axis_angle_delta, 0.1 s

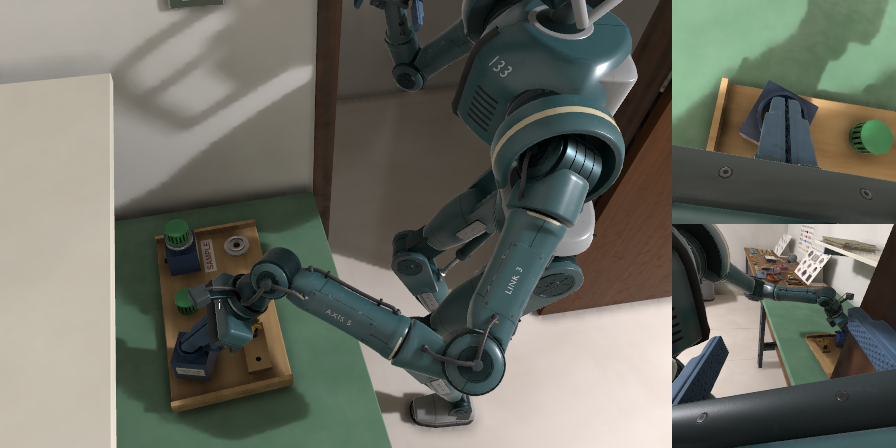R 292 -131 382, -3 100 -7, 93 5 35, 110. L 588 404 91, 66 18 -73, 26 -97 0, 1. Base. Camera 378 843 918, -1 -65 -76, -100 -4 5

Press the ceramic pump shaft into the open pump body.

right position: 0.0 0.0 0.0
left position: 0.0 0.0 -0.2; gripper: 1.2
base: 0.0 0.0 0.0
